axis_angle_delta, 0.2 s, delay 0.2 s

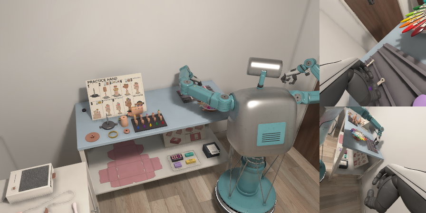R 398 -357 166, 0 0 -100, 55 84 0, 8, tips 18 31 106, 18 64 108, 7 43 74. L 636 305 30, 0 0 -100, -24 97 0, 7, tips 17 -31 107, 18 -63 108, 7 -43 74. Base. Camera -1242 792 1221, 81 -7 -58, -11 -99 -2

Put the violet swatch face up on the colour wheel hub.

right position: 0.0 0.0 0.0; gripper: 0.7; thumb: 0.0 0.0 0.0; index: 0.0 0.0 0.0; middle: 0.0 0.0 0.0
left position: 0.2 0.2 -1.0; rotation: -0.13 -0.36 0.92 1.8; gripper: 0.7; index: 0.0 0.1 -0.1; middle: 0.0 0.0 0.0
base: 0.0 0.0 0.0
